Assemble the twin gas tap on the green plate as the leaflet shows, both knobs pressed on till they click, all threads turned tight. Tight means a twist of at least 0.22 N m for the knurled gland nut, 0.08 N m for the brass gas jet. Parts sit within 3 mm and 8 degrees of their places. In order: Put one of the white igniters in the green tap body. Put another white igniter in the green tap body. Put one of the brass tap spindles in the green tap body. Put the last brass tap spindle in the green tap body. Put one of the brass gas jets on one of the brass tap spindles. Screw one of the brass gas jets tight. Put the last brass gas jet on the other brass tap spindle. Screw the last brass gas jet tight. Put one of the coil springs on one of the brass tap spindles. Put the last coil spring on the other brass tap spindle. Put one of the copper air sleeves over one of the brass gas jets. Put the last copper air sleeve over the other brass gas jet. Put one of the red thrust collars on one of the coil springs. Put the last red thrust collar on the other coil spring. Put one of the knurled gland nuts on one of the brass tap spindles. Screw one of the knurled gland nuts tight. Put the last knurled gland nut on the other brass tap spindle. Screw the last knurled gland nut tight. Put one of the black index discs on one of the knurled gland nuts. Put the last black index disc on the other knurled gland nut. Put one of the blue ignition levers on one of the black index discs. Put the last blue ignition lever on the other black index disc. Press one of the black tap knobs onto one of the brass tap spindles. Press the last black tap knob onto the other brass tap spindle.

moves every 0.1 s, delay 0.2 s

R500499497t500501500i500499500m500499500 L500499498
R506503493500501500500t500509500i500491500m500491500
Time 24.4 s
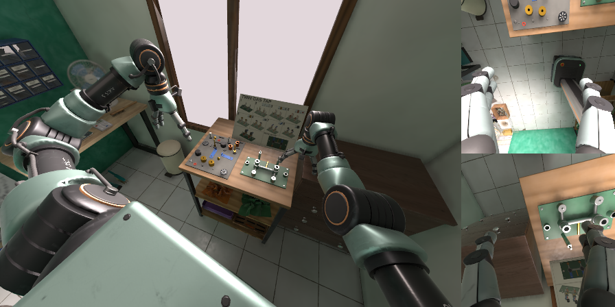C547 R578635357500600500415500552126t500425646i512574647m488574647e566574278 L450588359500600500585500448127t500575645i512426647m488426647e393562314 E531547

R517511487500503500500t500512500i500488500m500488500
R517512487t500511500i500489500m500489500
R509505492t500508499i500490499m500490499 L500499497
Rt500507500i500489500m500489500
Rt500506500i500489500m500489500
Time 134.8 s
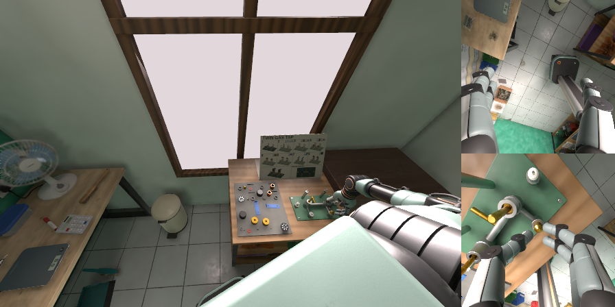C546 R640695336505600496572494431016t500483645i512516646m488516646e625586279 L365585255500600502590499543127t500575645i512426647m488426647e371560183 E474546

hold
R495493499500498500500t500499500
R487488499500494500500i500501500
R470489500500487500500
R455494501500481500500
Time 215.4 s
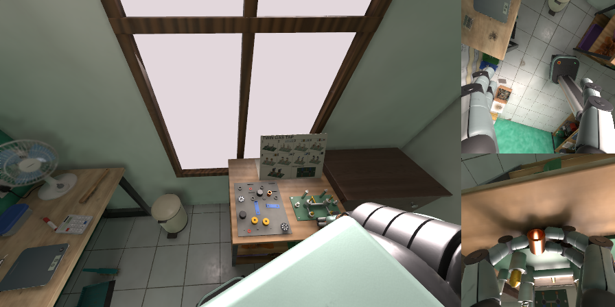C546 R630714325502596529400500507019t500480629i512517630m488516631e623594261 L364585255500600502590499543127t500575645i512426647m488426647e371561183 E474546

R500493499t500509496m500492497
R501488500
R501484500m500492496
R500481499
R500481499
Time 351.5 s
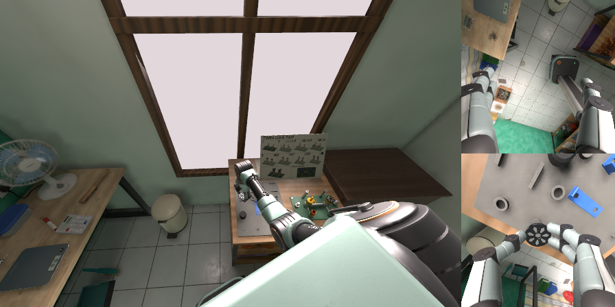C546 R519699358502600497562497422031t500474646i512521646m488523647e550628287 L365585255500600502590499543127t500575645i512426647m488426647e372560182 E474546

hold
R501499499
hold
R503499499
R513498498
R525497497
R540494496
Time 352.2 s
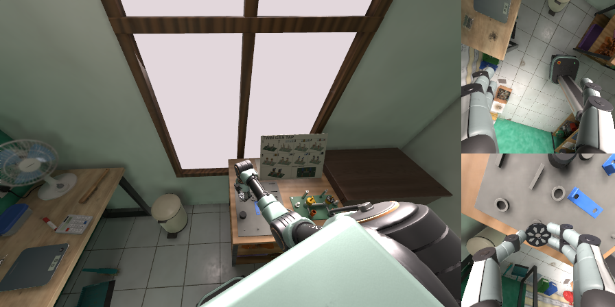C546 R520698358502600498562497422031t500474646i512521646m488523647e550627287 L365585255500600502590499543127t500575645i512426647m488426647e372560182 E474546

R551491494
R556487493
R557484493
R557483494
R556483494
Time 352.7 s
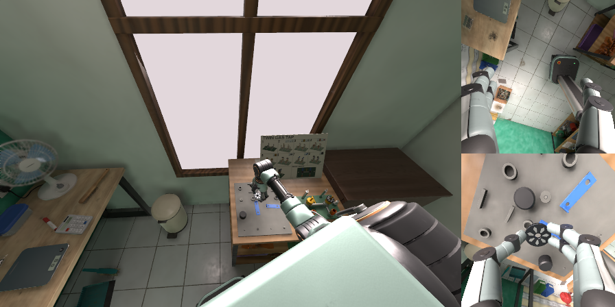C546 R544694356502600498562497422031t500474646i512521646m488523647e569628284 L365584255500600502590499543127t500575645i512426647m488426647e371560182 E474546

R556483494
R556483494499500501500
R556484493
R557484493
R558487493
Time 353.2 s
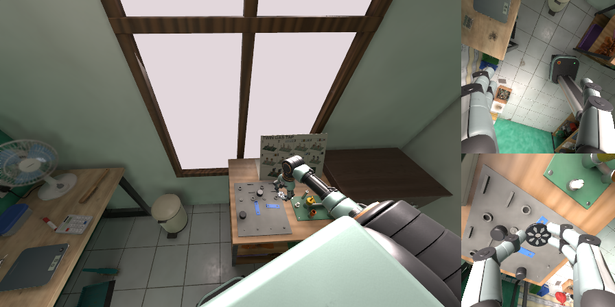C546 R574685353502600497562497422031t500474646i512521646m488523647e601614282 L365584255500600502590499543127t500575645i512426647m488426647e371560182 E474546

R557489494
R552494494
R545498494
R534503495
R522505497
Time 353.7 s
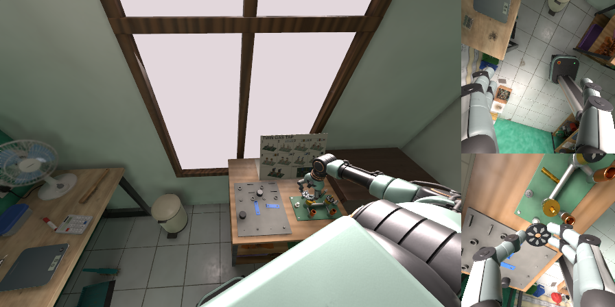C546 R606680349501600497562497422031t500474646i512521646m488523647e625582285 L364584255500600502590499543127t500575645i512426647m488426647e371560183 E474546

R511503498
R503501498500500499500
R500499498
hold
hold
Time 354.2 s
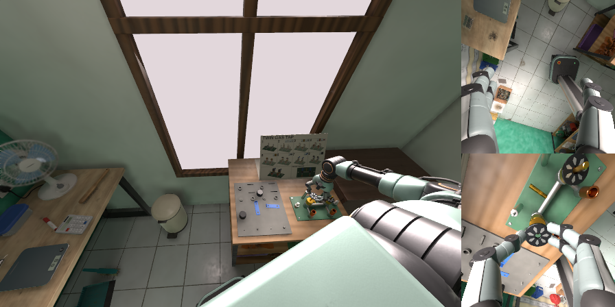C546 R612682349502600497562496422031t500474646i512521646m488523647e625581285 L365584255500600502590499543127t500575645i512426647m488426647e371560182 E474546

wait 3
R499499498
hold
hold
R501499499
hold
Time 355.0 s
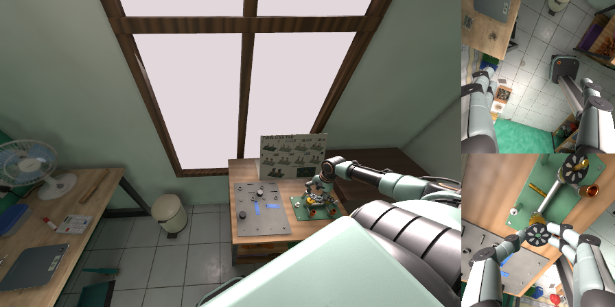C546 R612682348502600497562496422031t500474646i512521646m488523647e625580285 L365584255500600502590499543127t500575645i512426647m488426647e371560182 E474546

R501501500
R501503500499501500500
R501505499
R500505499499500500500
R500504499
R500504499
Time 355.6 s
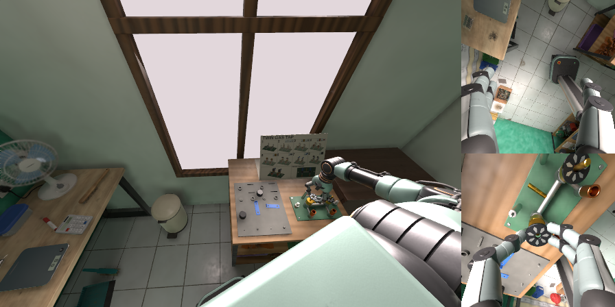C546 R612684348502600495562495421031t500474646i512521646m488523647e624584284 L365584255500600502590499543127t500575645i512426647m488426647e371560182 E474546

R501503499
R500501499
hold
hold
R501507500
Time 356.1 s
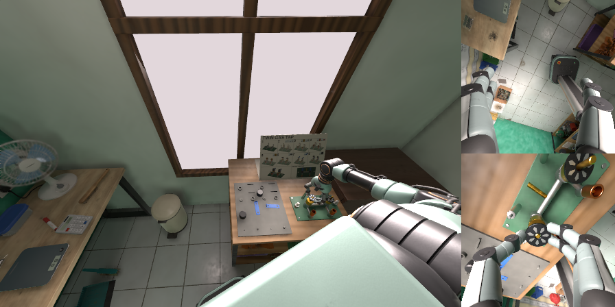C546 R612685349502600495562495422031t500474646i512521646m488523647e623588283 L365584255500600502590499543127t500575645i512426647m488426647e371560182 E474546

R501515499
R501515499
R500510499
R500505499
hold
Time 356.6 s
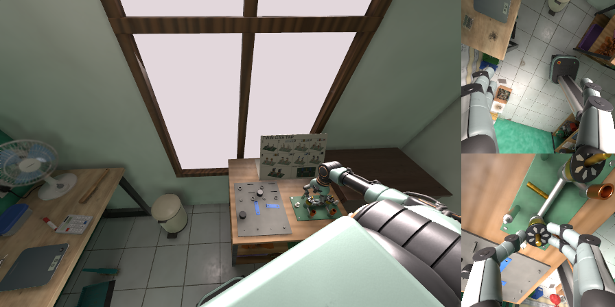C546 R612691349502600495562495422031t500474645i512521646m488523647e619595282 L365585255500600502590499543127t500575645i512426647m488426647e371560182 E474546

hold
Rt500509498i500495499m500492498
Rt500503499i500498499m500497499
Rt500499500i500501500m500501500
Rt500498500i500502500m500502500
Rt500497500i500503500m500503500
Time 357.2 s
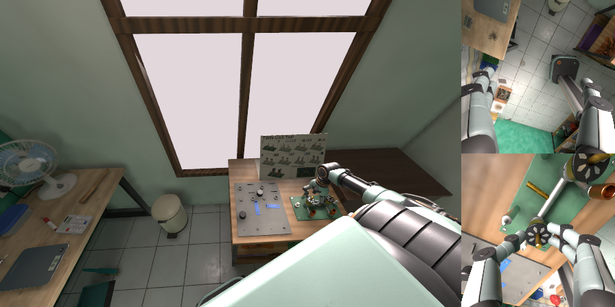C546 R612692349502600495562495422032t500473646i512522646m488523647e618595282 L365584255500600502590499543127t500575645i512426647m488426647e371560182 E474546

Rt500496500i500504500m500504500
Rt500493500i500508500m500508500
Rt500496500
Rt500498500m500504500
Ri500503500m500501499
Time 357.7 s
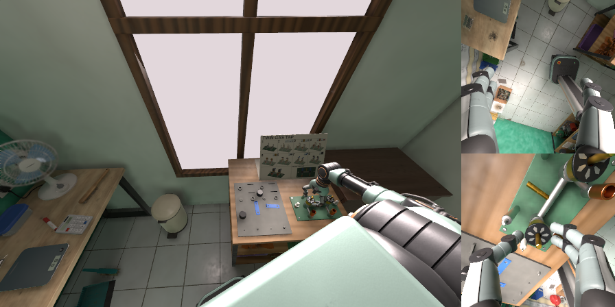C546 R612692349502600495562495422046t500467646i512529647m488531647e618595282 L365584255500600502590499543127t500575645i512426647m488426647e371560183 E474546

R501498499
R501488499
R501478499501499500500
R501474499501494500500
R500476499501489501500
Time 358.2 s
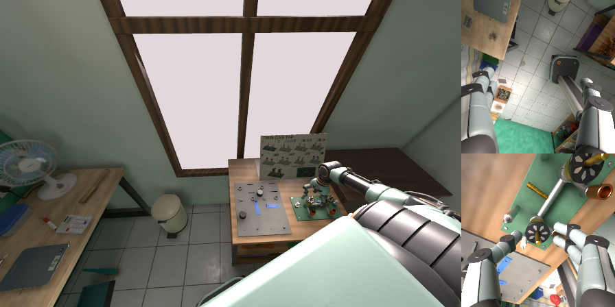C546 R612687349502600496562495422048t500466646i512532647m488532646e622590282 L365584255500600501590499543127t500575645i512426647m488426647e371560182 E474546

R499486499501487502500
R499495499502487502500
R500501499502487502500
R501504498501489502500
R501503498501493501500
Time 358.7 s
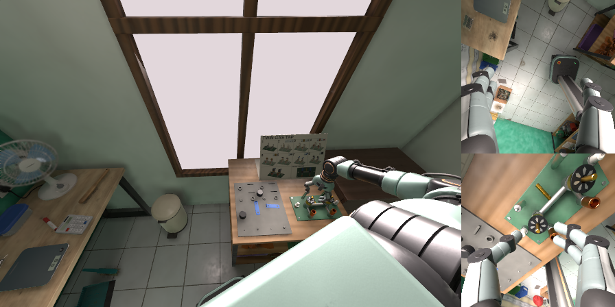C546 R612681349501600499577498436048t500466646i512532647m488532646e626577286 L365585255500600501590499543127t500575645i512426647m488426647e371560182 E474546

R501501499
hold
hold
Rm500501500
Rt500494502i500506502m500506502
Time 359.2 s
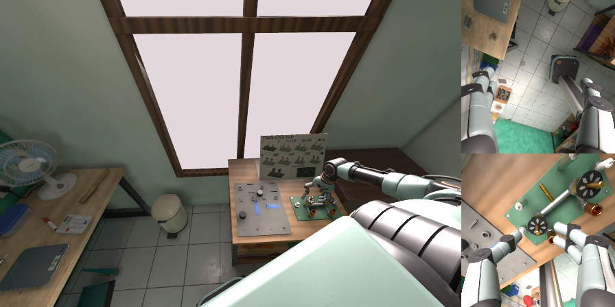C546 R612682349500600500582500443048t500466646i512532647m488532646e626578285 L365584255500600502590499543127t500575645i512426647m488426647e371560182 E474546

Rt500481504i500520504m500519504
Rt500470502i500531502m500531502
Rt500465498i500531499m500532499
Rt500477497i500525496m500524497
Rt500486497m500515497
Rt500494498
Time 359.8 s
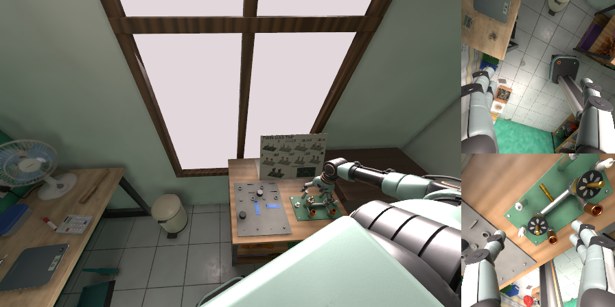C546 R612682349500600500582500443112t500434648i512563649m488563649e626578285 L365584255500600502590499543127t500575645i512426647m488426647e371560182 E474546

hold
R498499499t500503500i500496500m500497500
R488499497500498500500t500512500i500488500m500488500
R474500496500495500500i500488500
R459503494500491500500t500510499i500489499m500490499
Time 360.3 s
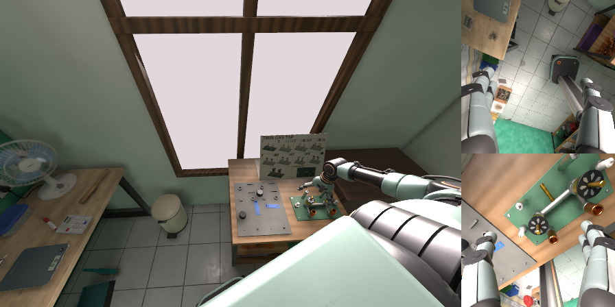C546 R611682349500600500583500444126t500427646i512571647m488572647e626578285 L365584255500600502590499543127t500575645i512426647m488426647e371560182 E474546

R447507492500488500500t500507499i500489499m500490499
R443511492500485499500t500506500i500489500m500489500
R443514493500483499500t500506500i500487500m500488500
R443517493500482500500t500506500i500487496m500488499
R443520492500481500500t500507500i500488493m500488495
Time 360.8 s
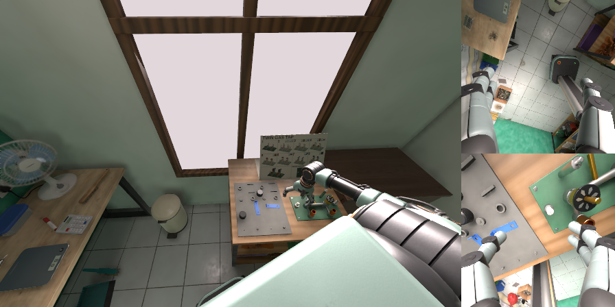C546 R586686345501600500593499463094t500442646i512552646m488553647e619596279 L365584255500600502590499543127t500575645i512426647m488426647e371560183 E474546

R444523492500482499500t500508500i500486485m500488489
R445523492500483499500t500509499i500488487m500487485
R449521493500485500500t500509495i500489491m500489488
R456517494500488500500t500510492i500491497m500490494
R465513495500491500500t500510488i500495499m500495498
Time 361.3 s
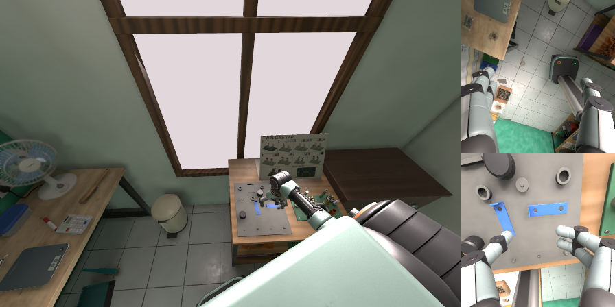C546 R555698342502600499600498495062t500453645i512531632m488533634e590624271 L365585255500600502590499543127t500575645i512426647m488426647e371560183 E474546

R479507497501495500500t500512488i500496500m500495500
R490503498t500510491
R498501499t500508496m500497500
R501500499500500500500t500506499
Rt500495504i500499500
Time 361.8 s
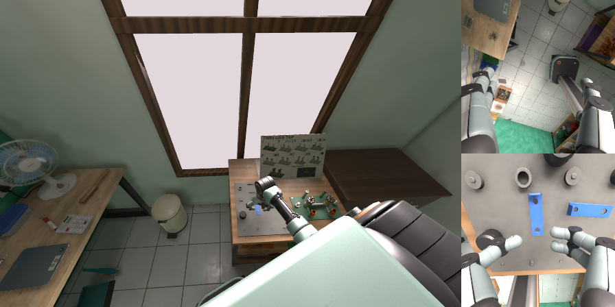C546 R542703340502600500600498507036t500471630i512524631m488524631e573631269 L365585255500600502590499543127t500575645i512426647m488426647e371560182 E474546

Rt500503500i500499500
Ri500501500
Ri500501500
hold
hold
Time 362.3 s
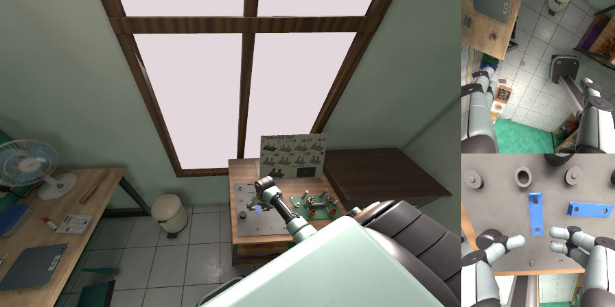C546 R542703340502600500600498507032t500475630i512524631m488523631e573631269 L365585255500600502590499543127t500575645i512426647m488426647e371560182 E474546

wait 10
R502500500
hold
hold
R501499500
hold
R501500500
R500506499
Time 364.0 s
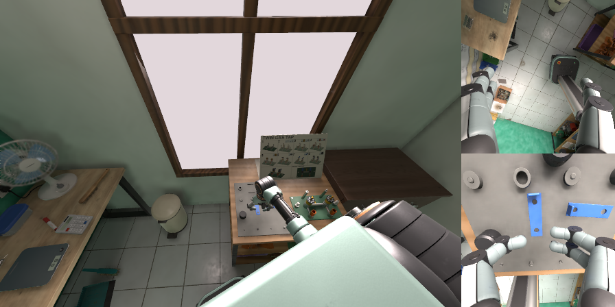C546 R542704340502600500600498507031t500475630i512524631m488523631e573630269 L365585255500600502590499543127t500575645i512426647m488426647e371560182 E474546

R500513499
R500517499
R500518499
R501514499
R501508500
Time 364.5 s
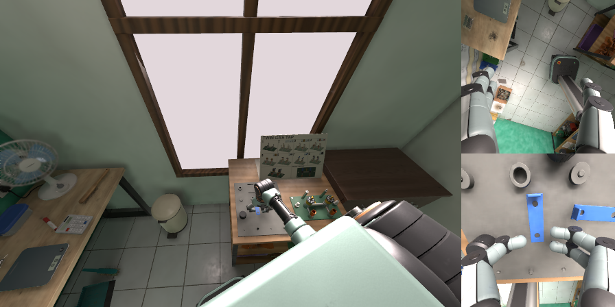C546 R542710340502600500600498507031t500475630i512524631m488523631e571631269 L365585255500600502590499543127t500575645i512426647m488426647e371560182 E474546

R501503500
hold
Rt500503500i500496500m500496500
Rt500504500i500495500m500495500
Ri500495500m500495500
Rt500503500i500495500m500495500
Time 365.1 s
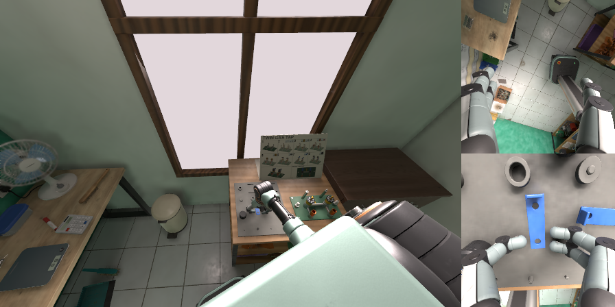C546 R542713340502600500600498507030t500476629i512523631m488523631e570631270 L365585255500600502590499543127t500575645i512426647m488426647e371560183 E474546

Rt500503500i500495500m500495500
Rt500503500i500495500m500495500
Rt500503500i500495500m500495500
Rt500504500i500495500m500495500
Rt500500499i500499500m500499500
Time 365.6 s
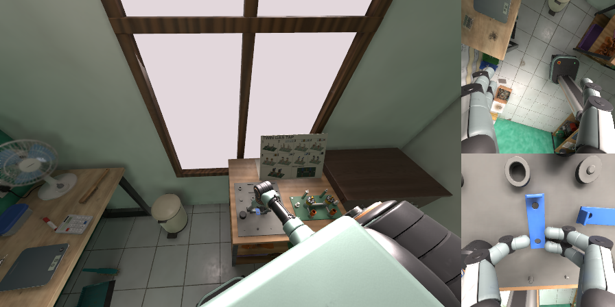C546 R542713340502600500600498507017t500481629i512515631m488515631e570631270 L365585255500600502590499543127t500575645i512426647m488426647e371560183 E474546

Rt500502499i500499499m500498499
Rt500503498i500498498m500498498
R500498499t500504498i500497498m500497498
R500495499i500497499
R501490500
R501486500
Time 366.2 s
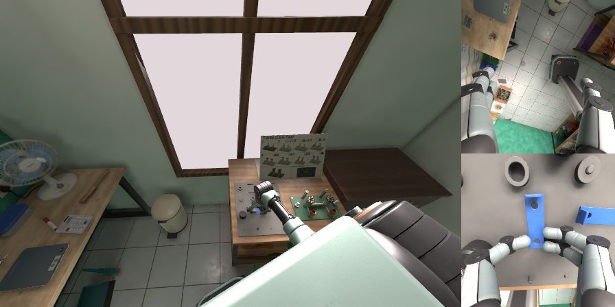C546 R542712340502600500600498507016t500481630i512514630m488514631e570631269 L365585255500600502590499543127t500575645i512426647m488426647e371560182 E474546

R501484499
R501483499
R501486500
R501490500
R501495500
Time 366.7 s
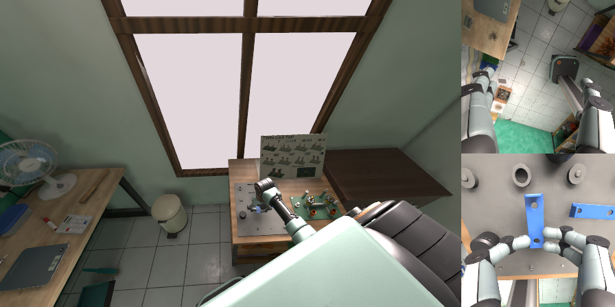C546 R542705340502600500600498507016t500481630i512514631m488514631e573631269 L365585255500600502590499543127t500575645i512426647m488426647e371560183 E474546

hold
hold
R509490500
R520480502
R536476504
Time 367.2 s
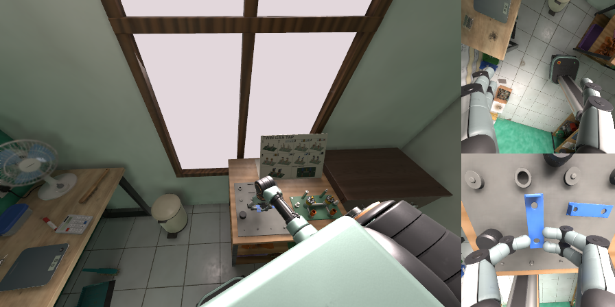C546 R542703340502600500600498507016t500481630i512514631m488514631e573630269 L365585255500600502590499543127t500575645i512426647m488426647e371560182 E474546

R550477505
R558479505
R561481506
R561483506
R559485506501501501500
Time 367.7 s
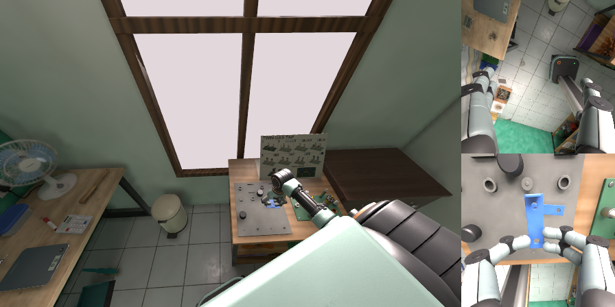C546 R566691343502600500600498507016t500481630i512514631m488514631e603615274 L365584255500600502590499543127t500575645i512426647m488426647e371560182 E474546

R560487506
R561488506500500500500
R561490506
R563491507
R562493506
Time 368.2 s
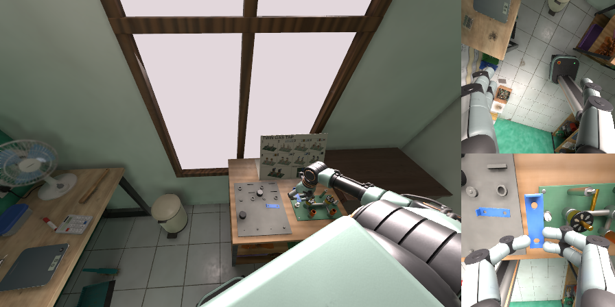C546 R595684346502600501600498506016t500481630i512514631m488514631e622590280 L365584255500600502590499543127t500575645i512426647m488426647e371560183 E474546

R559496506
R557499506501501499500
R551502505
R537505502
R524506500
